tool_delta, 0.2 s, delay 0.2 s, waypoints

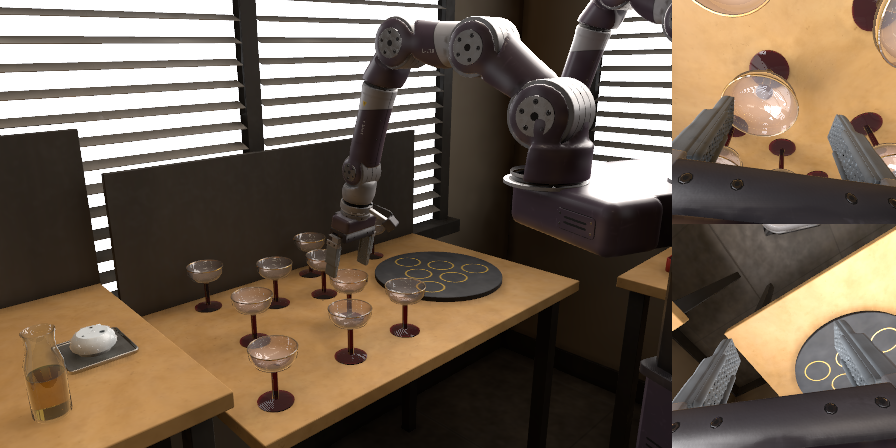R 512 349 1296, 0 100 1, -94 0 -34, 94. L 16 446 1196, -14 98 13, -69 -1 -72, 94. Base. Camera 597, -1 28 96, 100 2 0

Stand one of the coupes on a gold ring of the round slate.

R500501500500501500500 L509479499501502506500
